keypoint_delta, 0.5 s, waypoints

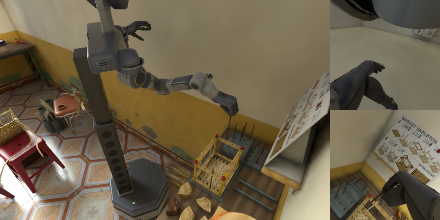R 296 604 729, 27 96 -5, 89 -27 -36, 0, tips 16 43 122, 16 60 126, 4 50 123, -10 40 66, -21 39 59. L -150 379 1332, 85 45 27, -52 73 44, 96, tips 15 12 123, 21 -106 124, 4 -106 125, -13 -107 122, -28 -104 102. Base. Camera 980, -3 62 79, 100 5 0

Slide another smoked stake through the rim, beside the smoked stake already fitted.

R445501436494499483486499471t500503499i500498499m501500499r500500500l500500500 B500500500
